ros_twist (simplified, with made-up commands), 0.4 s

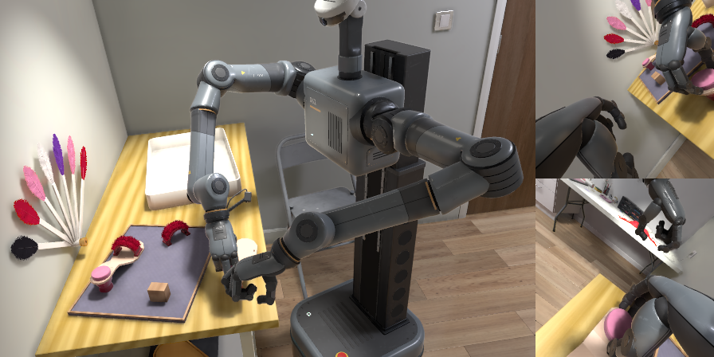R 512 149 68, -4 1 -100, 30 95 -1, 46, tips 18 12 124, 26 75 125, 6 73 125, -14 43 56. L 545 335 142, 28 8 -96, -85 49 -21, 22, tips 17 -20 108, 26 -73 109, 6 -44 74, -13 -40 66. Base. Camera 746 965 815, -35 -80 -50, -90 44 -8

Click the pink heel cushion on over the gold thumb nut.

right_twist: {linear: {x: -0.002, y: -0.001, z: 0.011}, angular: {x: -0.01, y: 0.00, z: -0.01}}
right_gripper: {position: 0.054}
right_thumb: {thumb_x: -0.001, thumb_y: -0.016, thumb_z: 0.000}
right_index: {index_x: 0.002, index_y: 0.017, index_z: 0.000}
right_middle: {middle_x: 0.000, middle_y: 0.021, middle_z: 0.000}
right_ring: {ring_x: 0.000, ring_y: -0.001, ring_z: 0.005}
left_twist: {linear: {x: 0.000, y: 0.000, z: 0.000}, angular: {x: 0.00, y: 0.00, z: 0.00}}
left_gripper: {position: 0.023}
left_thumb: {thumb_x: 0.000, thumb_y: 0.000, thumb_z: 0.000}
left_index: {index_x: 0.000, index_y: 0.000, index_z: 0.000}
left_middle: {middle_x: 0.000, middle_y: 0.000, middle_z: 0.000}
left_ring: {ring_x: 0.000, ring_y: 0.000, ring_z: 0.000}
cmd_vel: {linear: {x: 0.000, y: 0.000}, angular: {z: 0.000}}
